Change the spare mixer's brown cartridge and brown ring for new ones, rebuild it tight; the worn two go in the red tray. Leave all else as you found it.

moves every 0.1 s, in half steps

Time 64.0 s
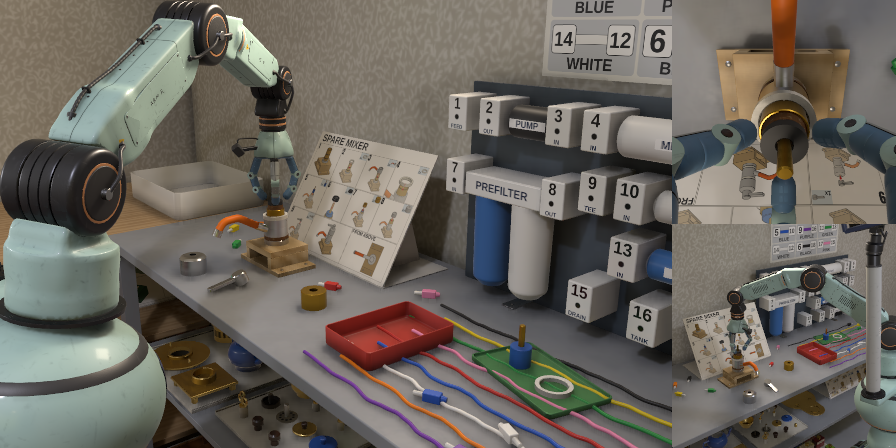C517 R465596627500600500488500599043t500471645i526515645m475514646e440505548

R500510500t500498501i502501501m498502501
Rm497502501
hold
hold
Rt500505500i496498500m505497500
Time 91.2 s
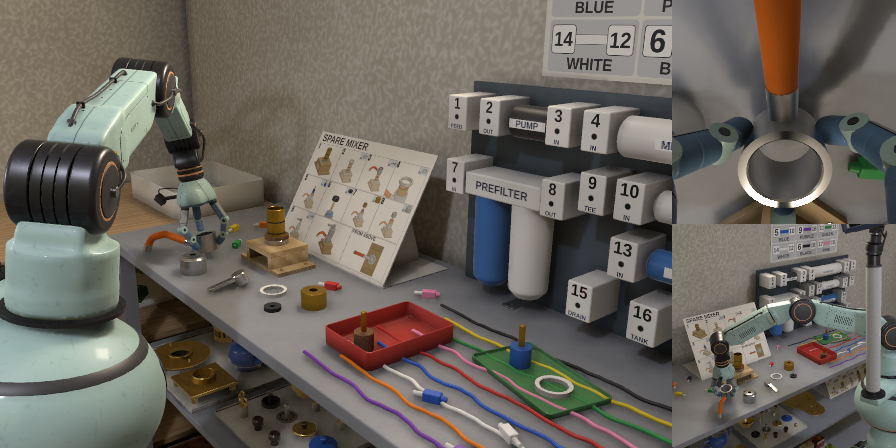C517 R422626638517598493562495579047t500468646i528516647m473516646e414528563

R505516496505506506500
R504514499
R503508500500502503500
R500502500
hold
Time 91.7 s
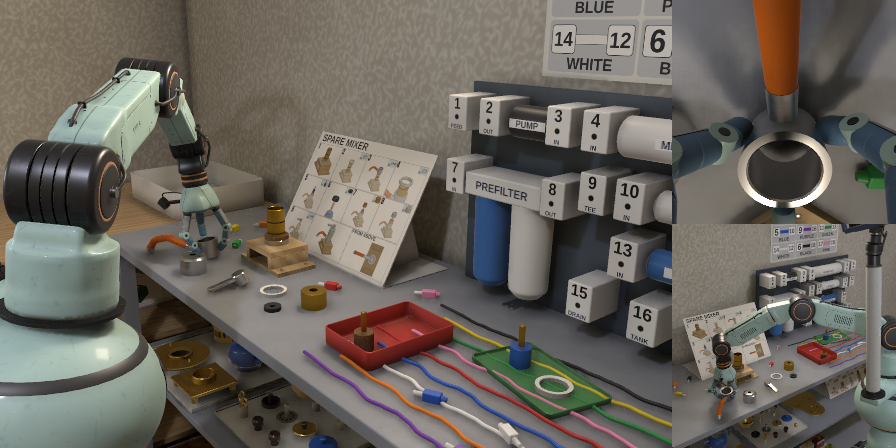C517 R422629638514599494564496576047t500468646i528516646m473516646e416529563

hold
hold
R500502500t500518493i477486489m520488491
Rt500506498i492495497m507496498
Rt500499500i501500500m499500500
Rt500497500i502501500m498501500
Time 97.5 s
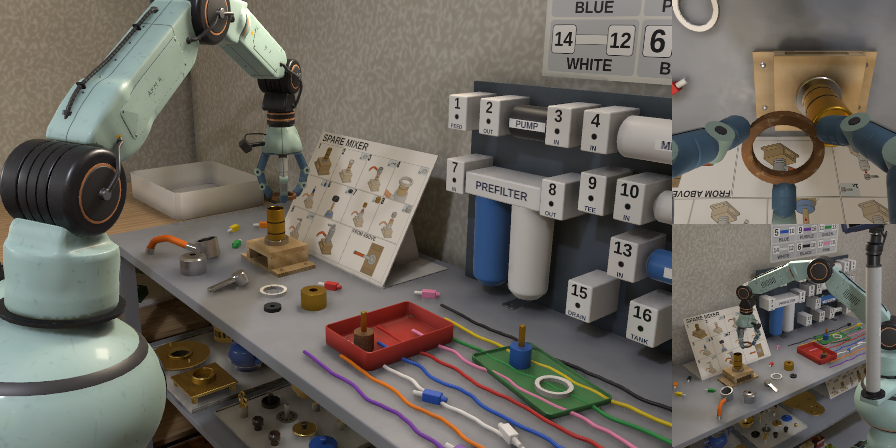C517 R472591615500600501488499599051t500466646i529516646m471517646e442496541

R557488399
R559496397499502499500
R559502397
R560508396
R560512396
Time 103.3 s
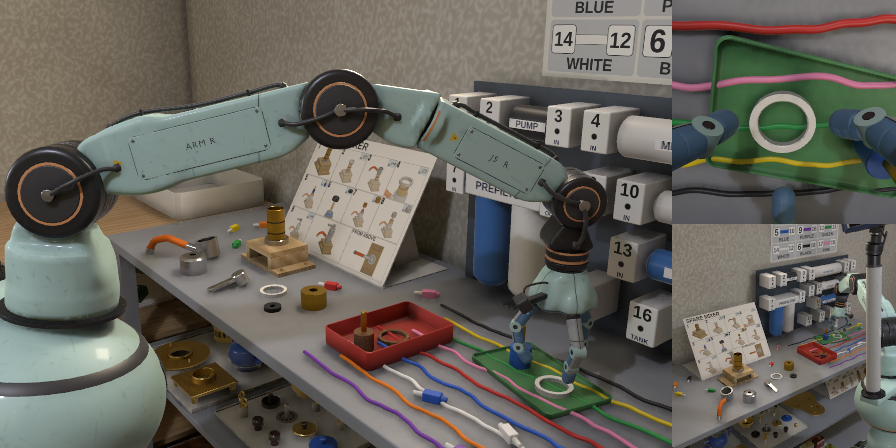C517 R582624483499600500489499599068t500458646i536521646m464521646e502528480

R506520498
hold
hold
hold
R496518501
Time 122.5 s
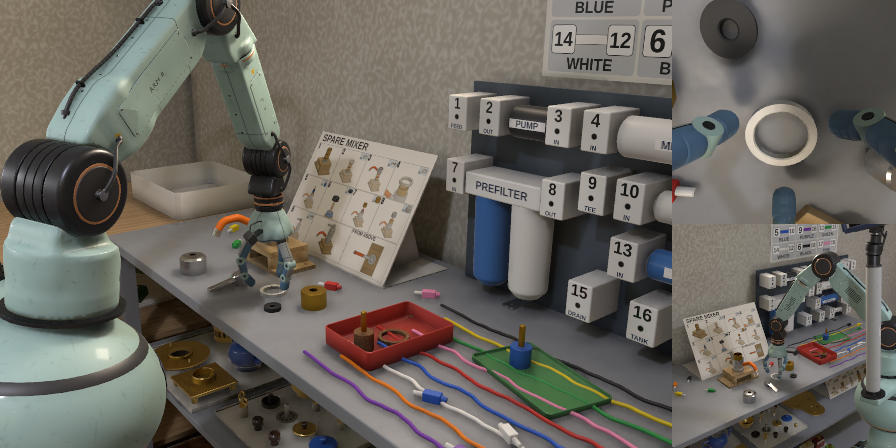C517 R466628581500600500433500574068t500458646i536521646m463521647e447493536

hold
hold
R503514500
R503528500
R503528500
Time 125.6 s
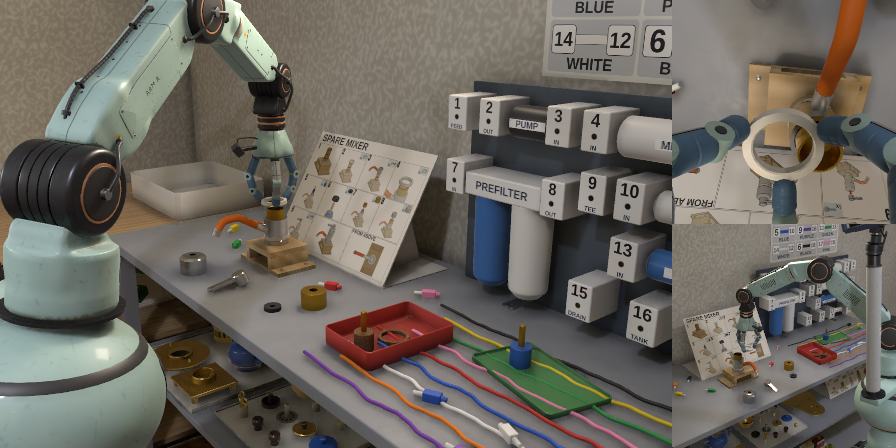C517 R465594617500600499478501598051t500466646i528517646m472517646e440496542

R497516569503518500500
R499528538500512500500
R500522516
R501508504
R501502499503500500500
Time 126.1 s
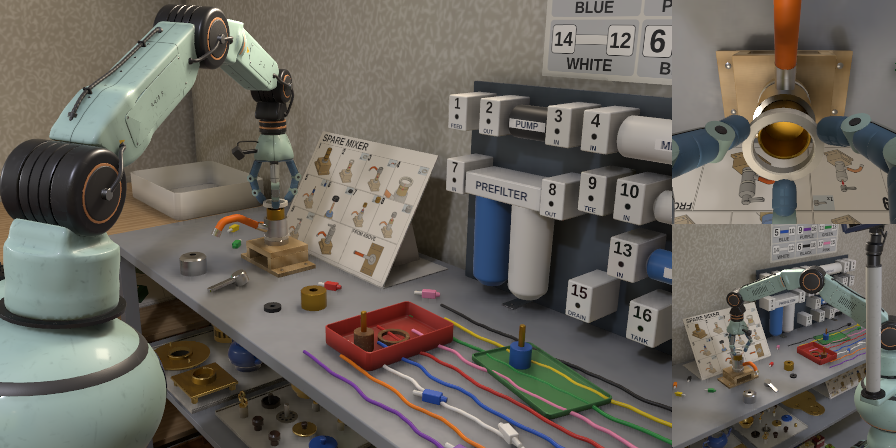C517 R465597627500600499488501599051t500466646i528517646m472517646e440506549

R501500499
R500500500
hold
R498506501
R499510501
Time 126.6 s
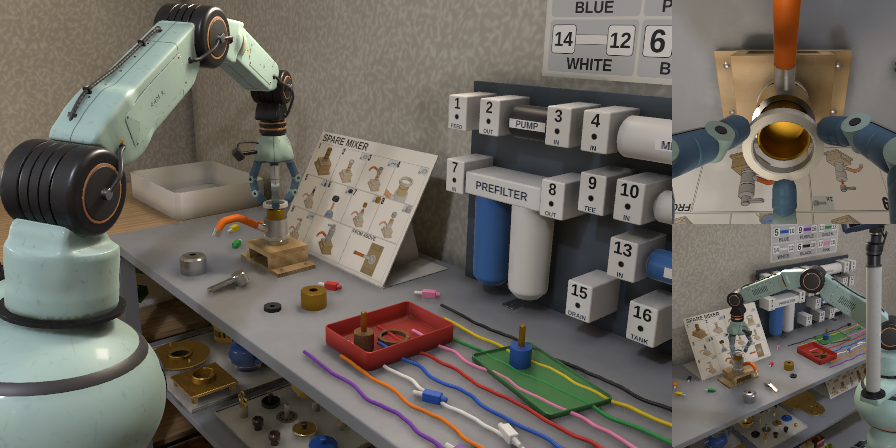C517 R464598627500600500488500599051t500466646i528517646m472517646e440506549

R499508501
R500504500
R500502500
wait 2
R500502500
R500506500
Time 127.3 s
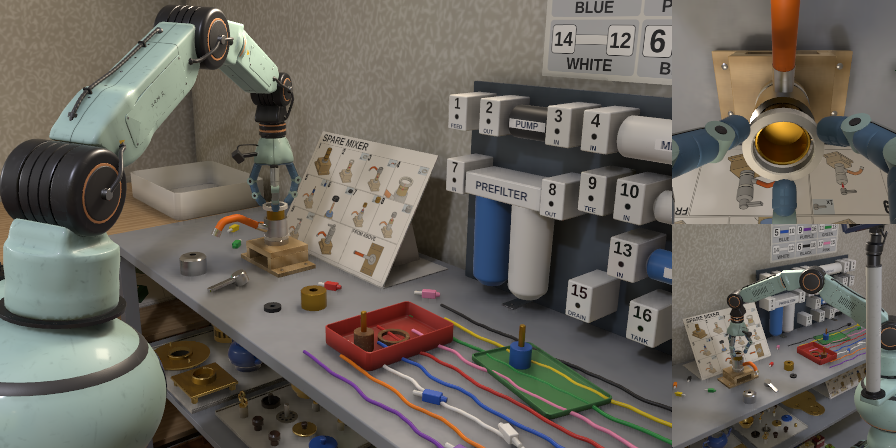C517 R464599627500600500488500599051t500466646i528517646m472517646e440506549

R500508500
R500510500
R500514500
R501518499
R501516499
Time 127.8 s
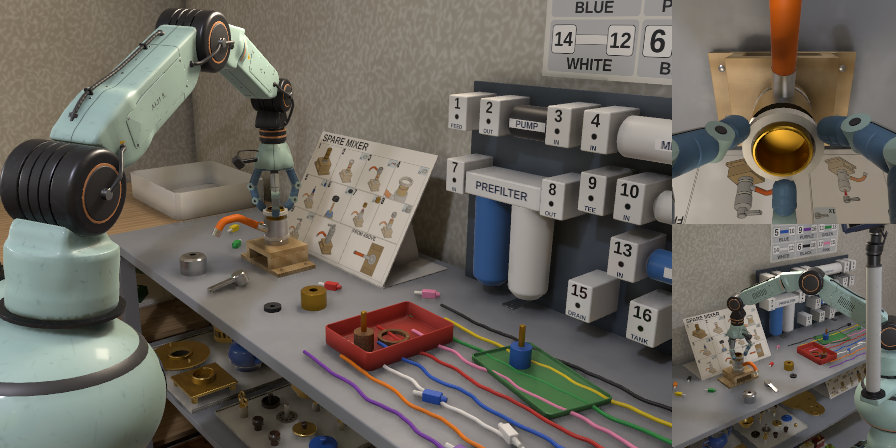C517 R464603627500600500488500599051t500466646i528517646m472517646e441508550

R500512500
Ri494498499
R500502500
hold
hold
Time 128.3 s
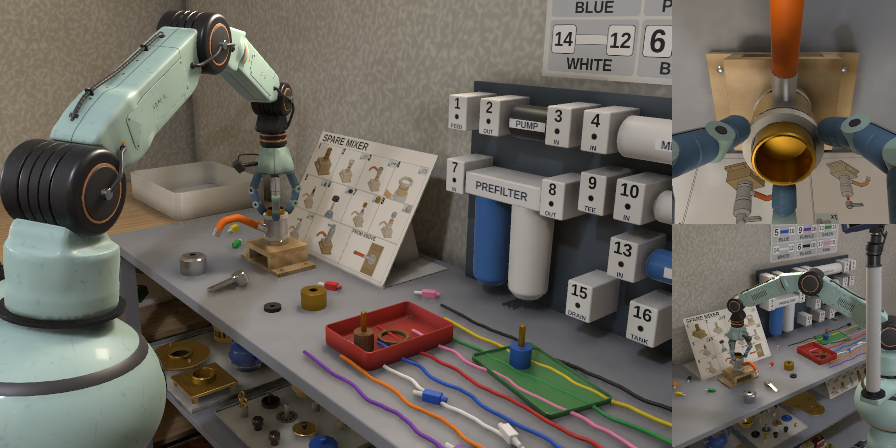C517 R464604627500600500488500599051t500466646i528517646m472517646e441509550

Rt500502499i497498499m503499499
Rt500499500i500499500m501500500
Rt500498500i502501500m498501500
Rt500496500i504502500m496502500
Rt500495500i505503500m495503500
hold
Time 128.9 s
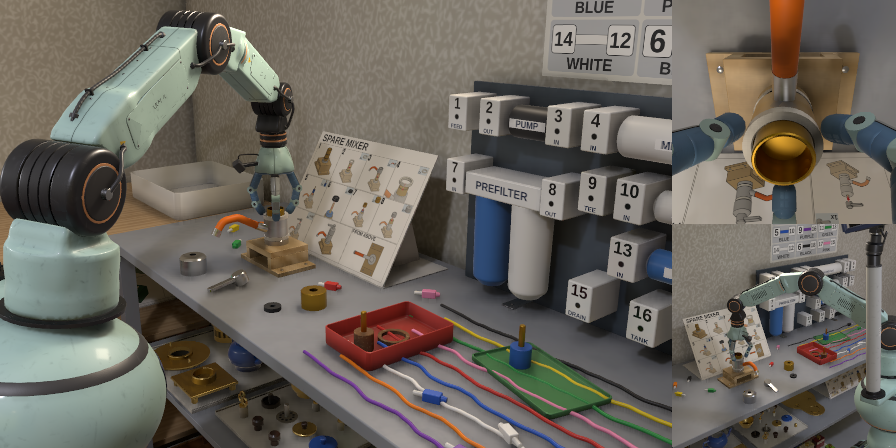C517 R464604627500600500488500599059t500462646i532519647m468519646e441508550

hold
hold
R500490500i501500500m499500500
R503468497
R515454481
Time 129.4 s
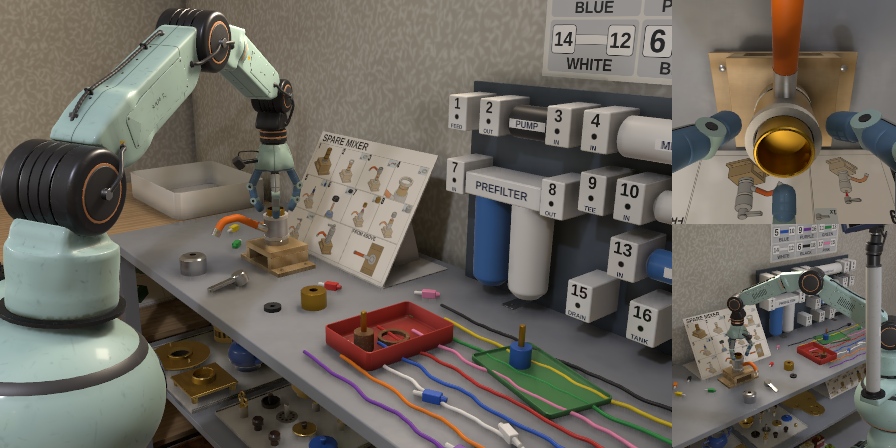C517 R465601627500600500488500599064t500460646i534520647m466520646e441507549

R538452456
R558460433
R572470415
R581478407
R583484403
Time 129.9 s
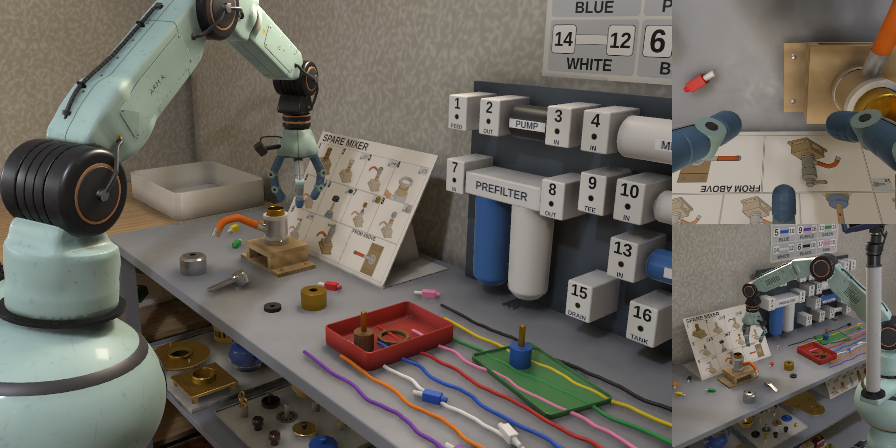C517 R481591608499600501488499599064t500460646i534520647m466520646e447493536

R584490402
R584494405499500499500
R583496403
R581498404
R583500403
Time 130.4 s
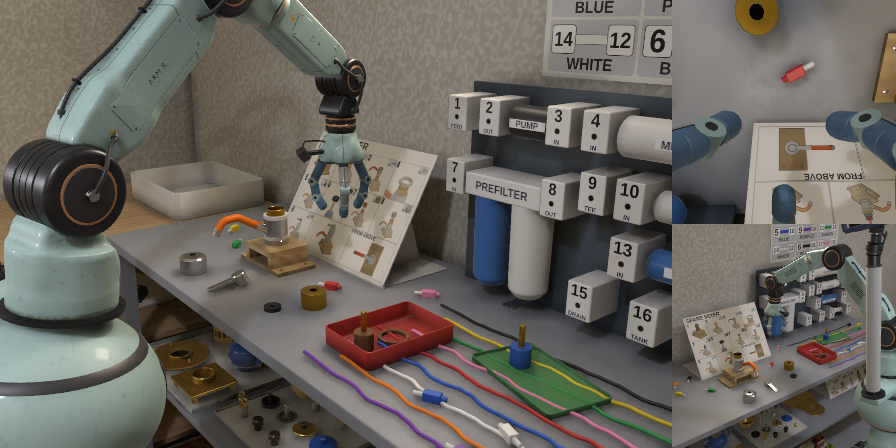C517 R504590582500600501488499599064t500460646i534520647m466520646e455486522

R584502405
R584502405
R583506403
R583508403
R584510405
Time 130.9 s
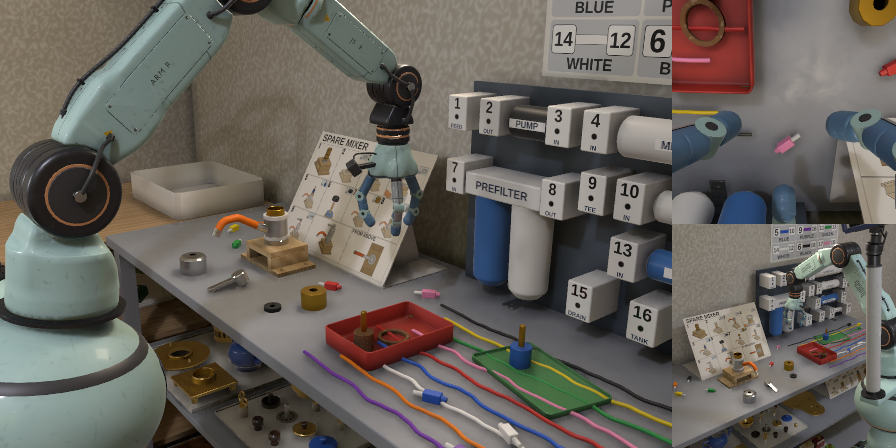C517 R528591555499600501488499599064t500460646i534520647m466520646e465486511

R584512405
R582514406
R581514404
R581518404
R582522406
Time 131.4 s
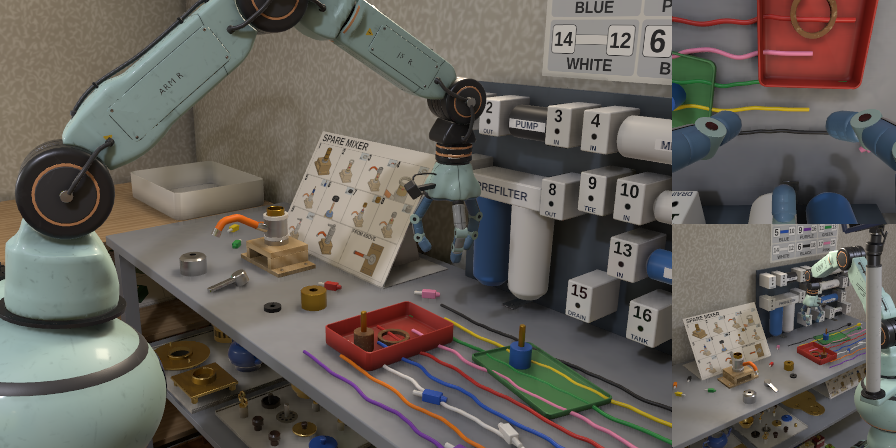C517 R548594531499600501488499599064t500460646i534520647m466520646e478493502

R582526406
R579534409497500497500
R576542411
R563548429
R540550454
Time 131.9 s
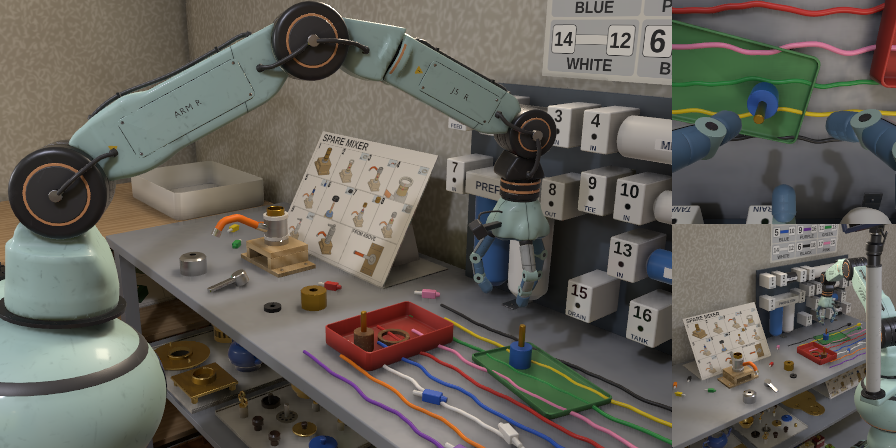C517 R570603506499600500488500599064t500460646i534520647m466520646e492509492

R520536477
R506516492
hold
hold
R501500502
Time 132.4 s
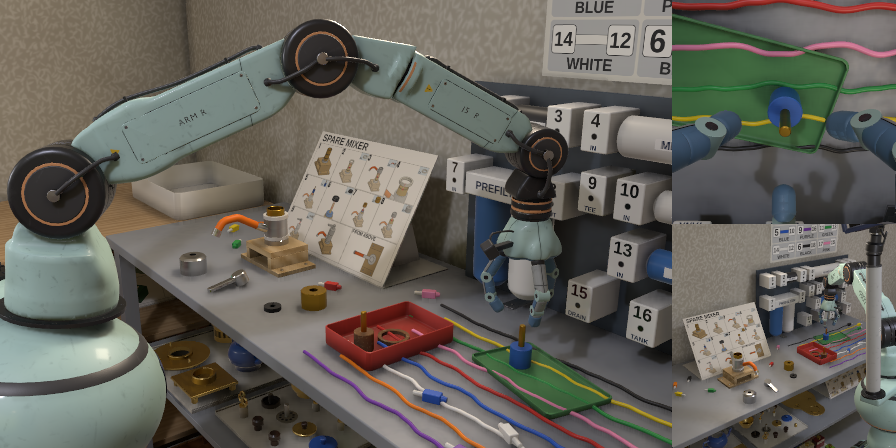C517 R574610502500600500488500599064t500460646i534520647m466520646e495513490

hold
hold
R500506500t500512500i490494500m510494500
R500514500
R500518500t500512500i490494500m510494500
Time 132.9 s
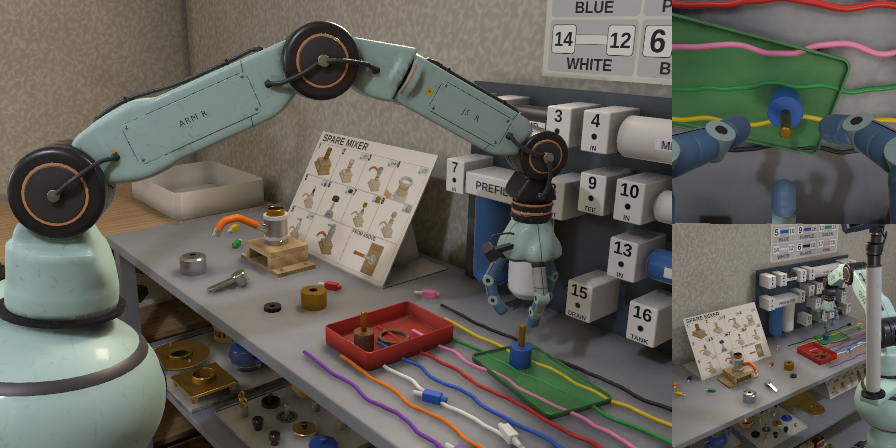C517 R574611502500600500488500599048t500469647i528516647m472516647e495514490

R497520500t500511500i490494500m510494500
R497520500t500504499i495497498m505497498
R500520500t500514495i482489492m518490492
R500520500t500503499i496497499m504498499
R500518500t500512495i486492493m514492493
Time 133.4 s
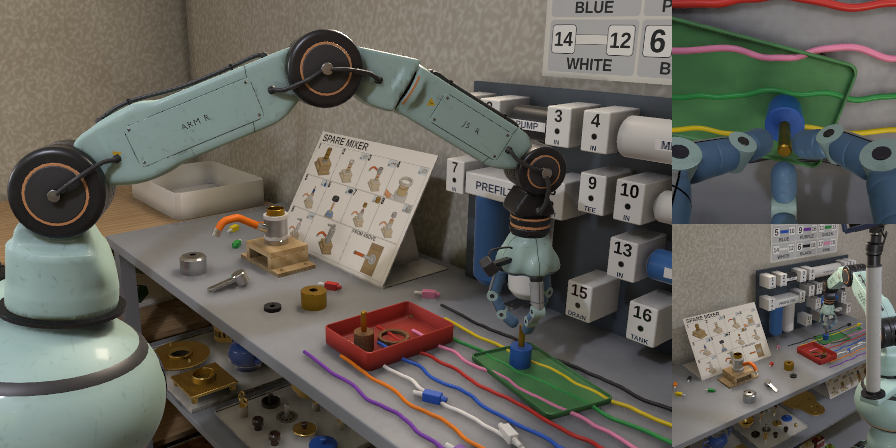C517 R574616502500600500488500599016t500483644i513507643m487507643e496516491

R500518500t500496503i505503504m495503504
R500518500t500504499i495497498m505497498
R500514500t500505498i493496497m507496497
R500510500t500496502i506504503m494503503
R500508500t500492504i509506505m491506505
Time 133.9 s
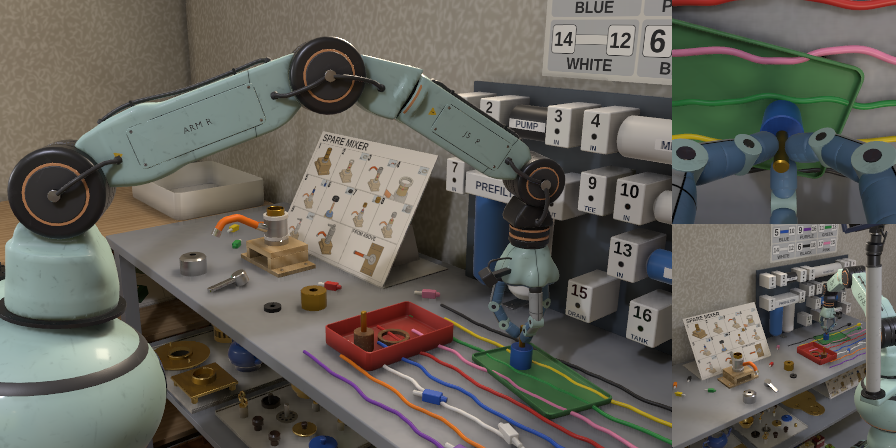C517 R574620502500600500488500599006t500487643i509505642m491505642e497518491

R500508500t500492504i510506505m490506505
R500504500t500497501i504502502m496502502
Rt500500499i501500500m499500500
Rt500501499m501499499
Ri499500499
Rt500504501i495497500m505498500
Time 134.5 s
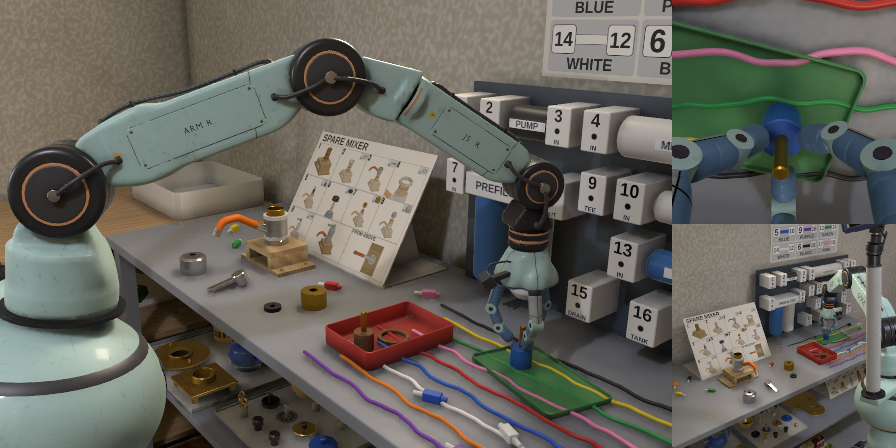C517 R574622502500600500488500599024t500480646i517510647m483510646e497519491

Rt500504500m504498500
Rt500505500i495497500m504498500
Rt500506500i495497500m504497500
Ri495497499m504498500
Rt500505500i495497500m504497500
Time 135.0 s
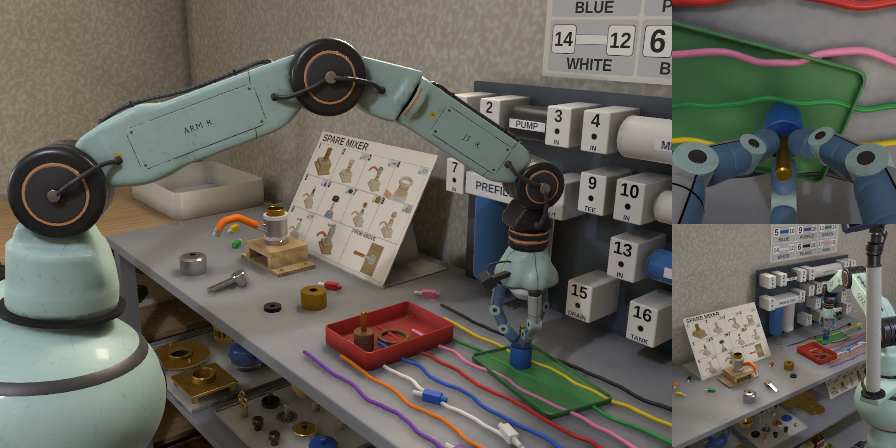C517 R574622502500600500488500599009t500488647i510506647m489506647e497519491

Rt500506500i495497500m505497500
Rt500506497i493496496m507496496
Rt500517490i479488484m521488485
Rt500526481i468481470m532482471
Rt500529478i465480465m535480466
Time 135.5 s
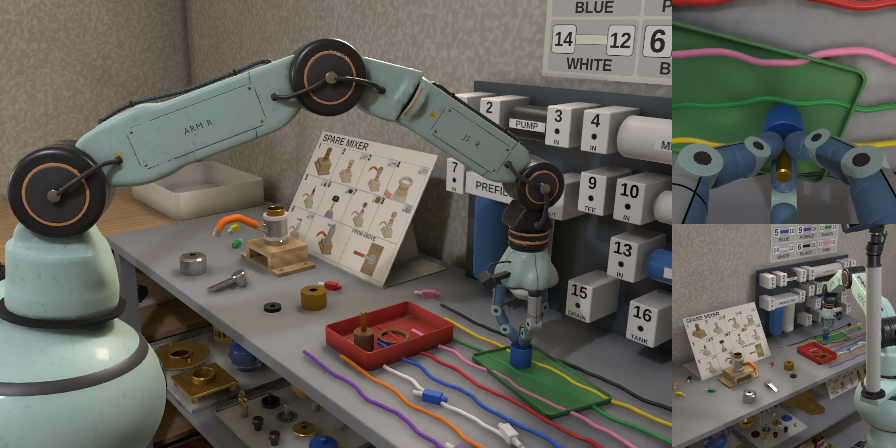C517 R574622502500600500488500599003t500491646i508505646m491505646e497519491

R500494500t500528479i466480466m534480467
R500486500t500527480
R496466504
R488444513
R468430536
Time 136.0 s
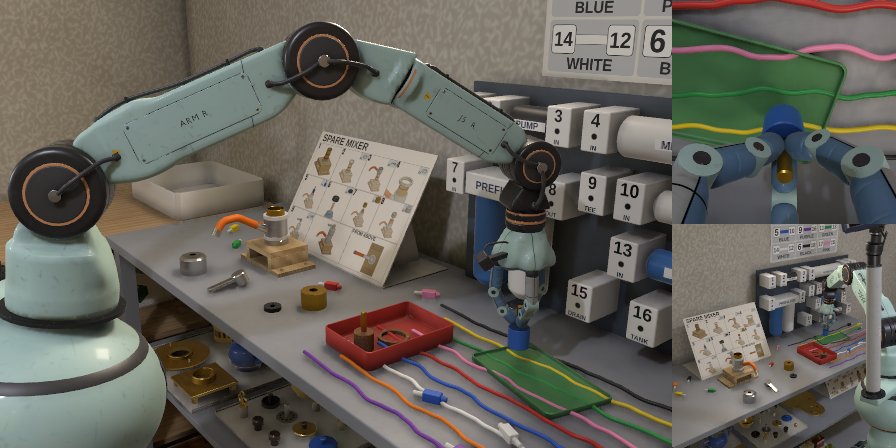C517 R572612504500600500488500599003t500491646i508505646m491505646e495513491

R448426562
R434434579
R427444586
R424452589
R421456591
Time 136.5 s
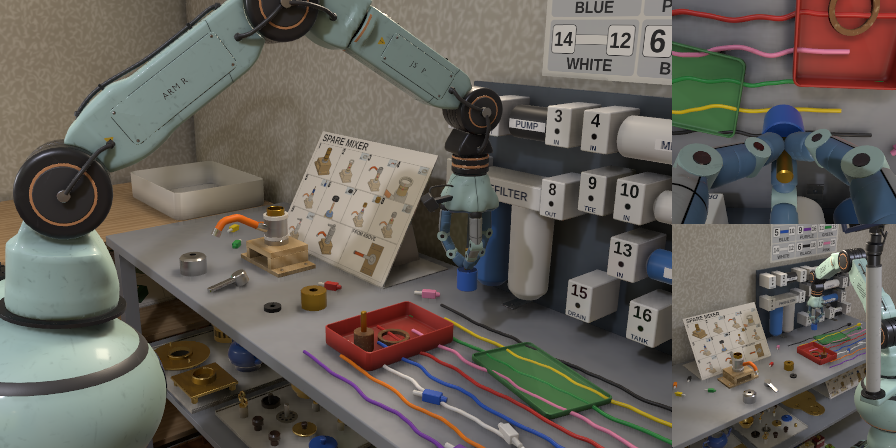C517 R553596526501600500488501599003t500491646i508505646m491505646e480495500

R419462593
R420466594
R420470594
R420472594
R420474594503500503500
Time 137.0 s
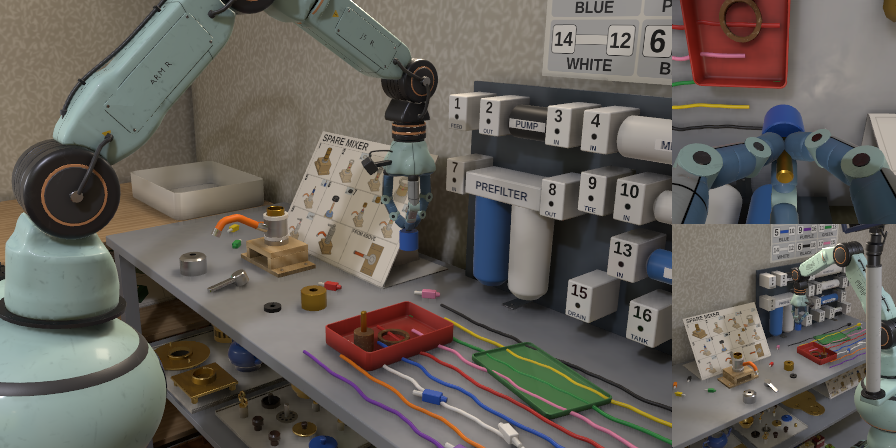C517 R530587552501600499488501599003t500491646i508505646m491505646e466485509

R419476593
R419478596
R419480596
R419480596
R419482596
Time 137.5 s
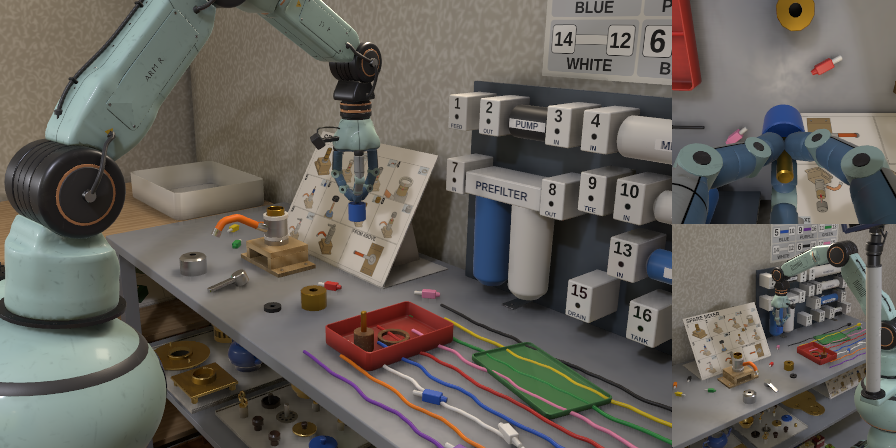C517 R509582576500600500488500599003t500491646i508505646m491505646e455483518

R420486594
R419488596
R417492597
R417494597
R419498596
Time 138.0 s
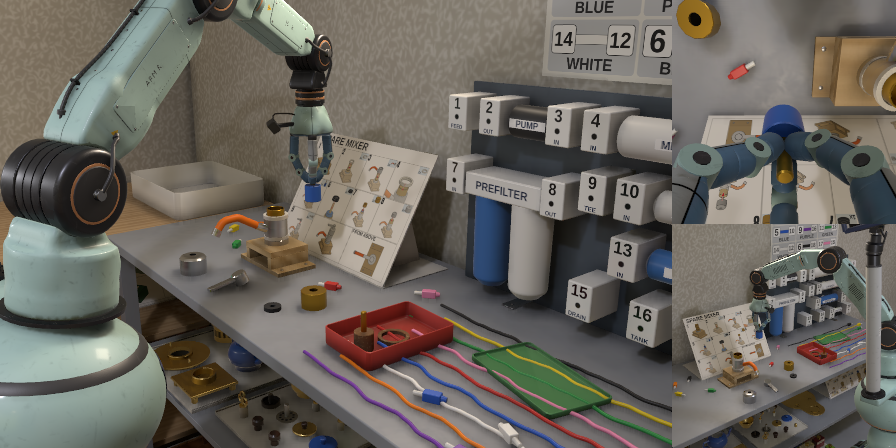C517 R487579602500600500488500599003t500491646i508505646m491505646e447487530

R417502597
R420510594
R427518586
R445528562
R469534535
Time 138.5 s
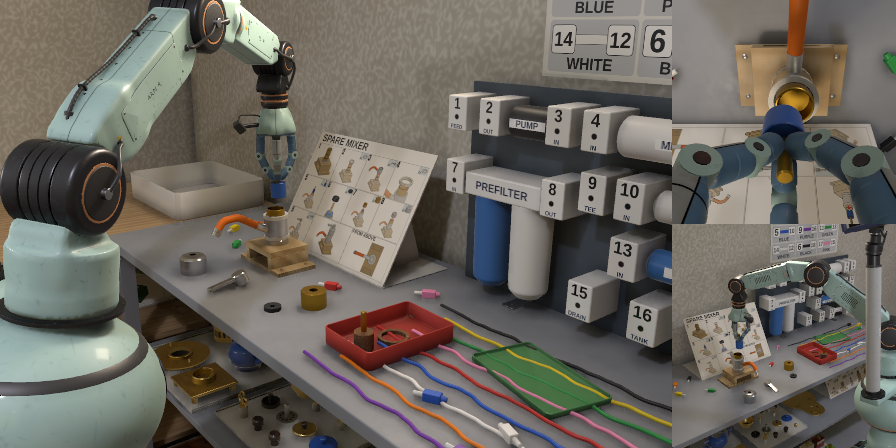C517 R466584626500600499488501599003t500491646i508505646m491505646e440500545

R488522516
hold
hold
hold
hold
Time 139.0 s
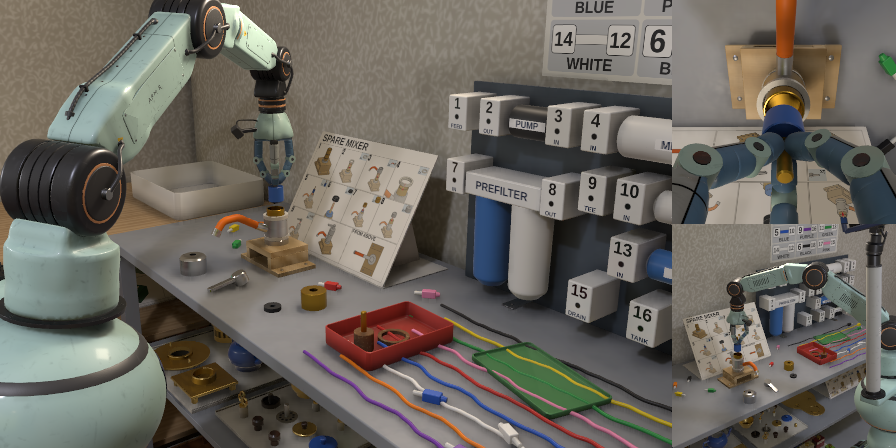C517 R465586627500600500488500599003t500491646i508505646m491505646e439502547

R499514498501500502500
R497526497504500502500
R497524497
R499518498501500502500
R500520500
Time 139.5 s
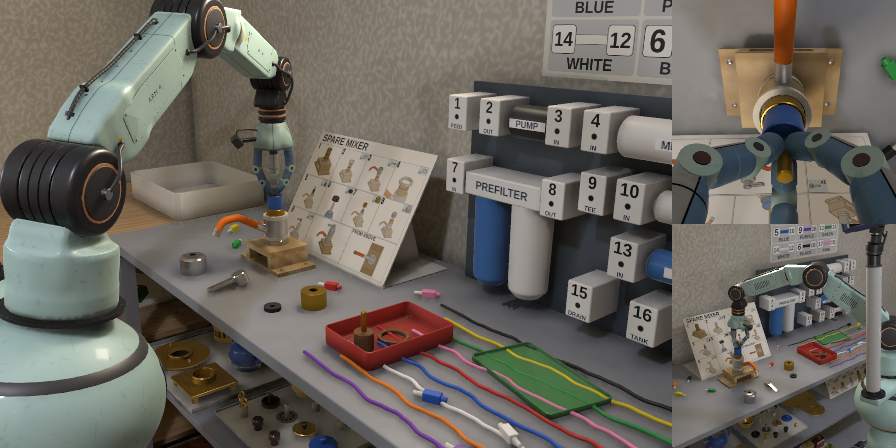C517 R464591627499600502488498599003t500491646i508505646m491505646e440502546

R501524502
R500520500t500526481m534481467
R500514500
R500510500
R500510500
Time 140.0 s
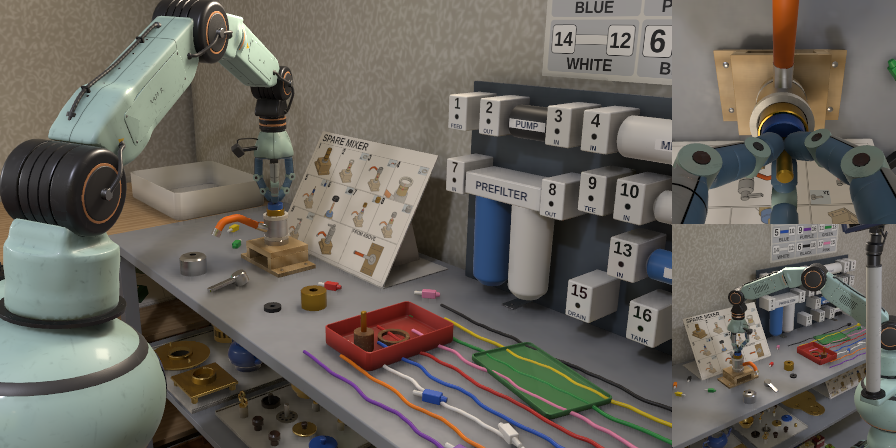C517 R464596627499600502488498599003t500491646i508505646m491505646e440504547

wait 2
Rt500522486i468482471m529484476
Rt500515491i477487482m522488484
Rt500486505i505502502m496503502
R500504500t500454508i537521507m462522507
Rt500437503i554532503m449530504
Rt500451498i548528500m447530498
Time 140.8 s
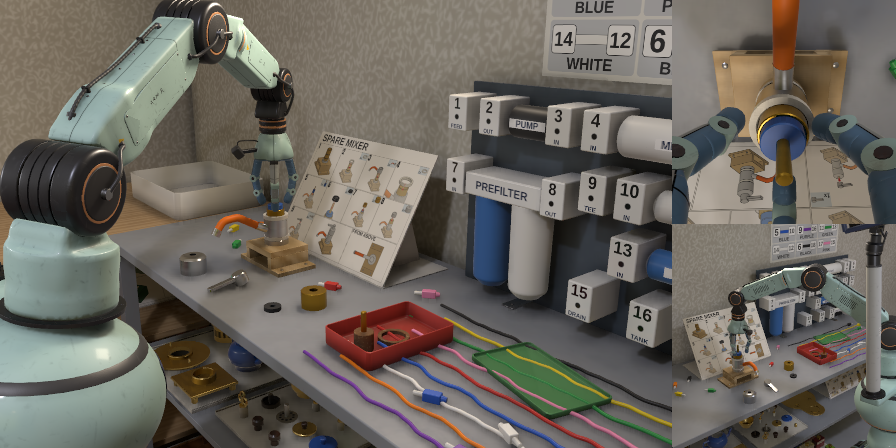C517 R464597627499600502488498599077t500449654i538521654m462522653e440504548

Rt500473494i531518494m467519493
Rt500486495i517510494
Rt500491497
Rt500497499i503502498m499500499
R500490500t500515500i491495499m510494499
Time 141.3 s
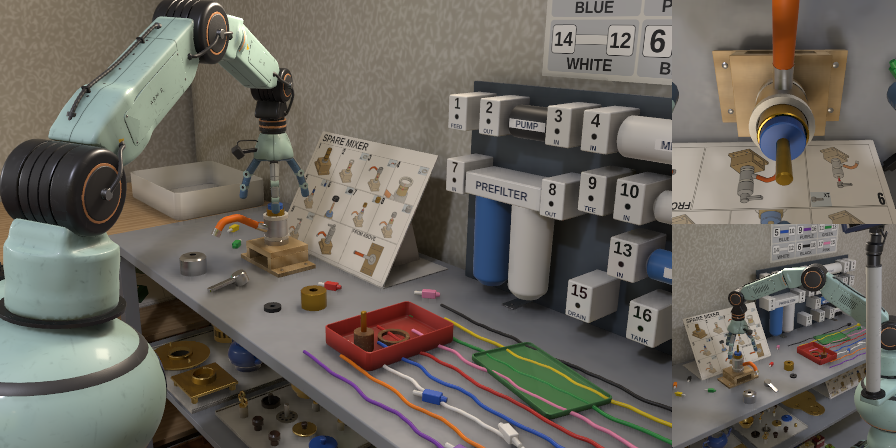C517 R464597627499600502488498599142t500418647i570540647m429541647e440504548

R501476499t500513500i490494500m510494500
R501466499t500511499i490494500m509495500
R500462500t500506499i490494500m510494500
R499466496i490494500m510494500
R501474492t500504500i490494500m510495500
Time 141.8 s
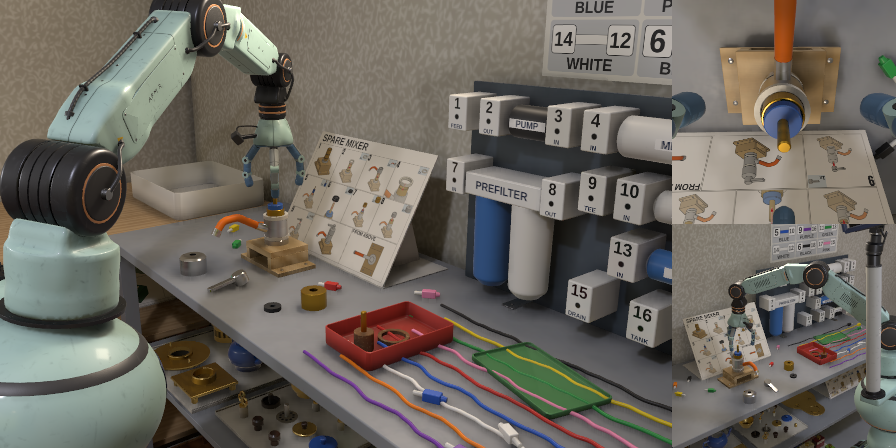C517 R464588626499600502488498599109t500436647i553531647m446531647e440500545

R501486477500498500500t500505500i490494500m510494500
R502498463500496500500t500507500i490494500m510494500
R503510446499494498500t500508500i490494499m510494500
R503518434499492499500t500509500i490494494m510494495
R503526428500492500500t500509500i490494490m510494491
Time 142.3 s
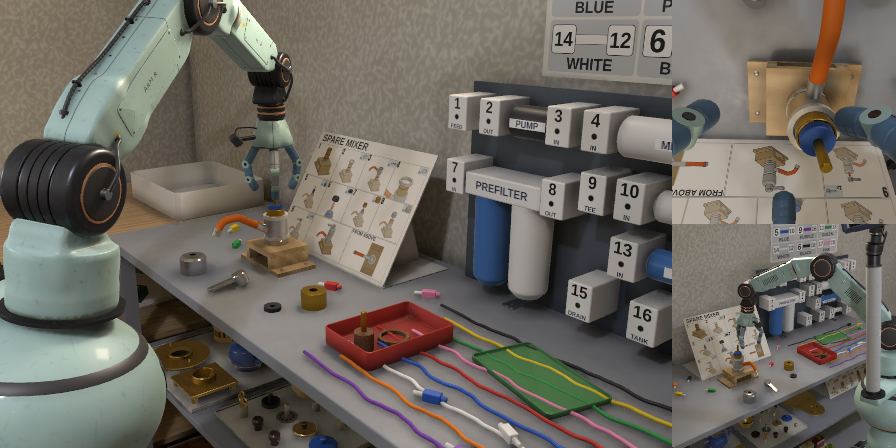C517 R465589615499600502483498599078t500446647i537521645m462522646e440491538

R503530425499490501500t500509500i489494488m511493487
R503534425497488500500t500511494i496498494m509495490
R503536425499488499500t500512491i497498496m504498495
R503538428499490499500t500512488i498499498m502499498
R503540428497490500500t500511494i496498497m503498498
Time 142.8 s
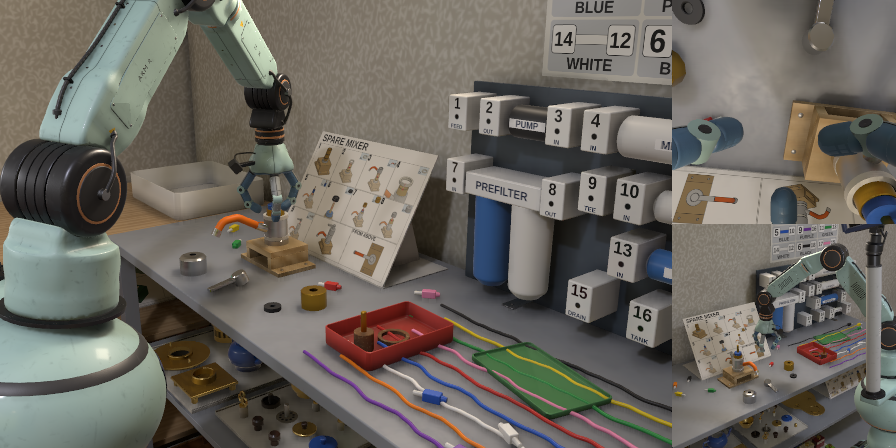C517 R466598594500600502473498596049t500465638i528516633m473515633e441483529

R503542428497488500500t500511499i487493493m512493494
R503542431500488500500t500498501i499500500m500500501
R503546431500488500500t500498497i503502502
R504546432499488498500t500499497i503501502m497502502
R504548435497490500500t500501498i503501501m497502501
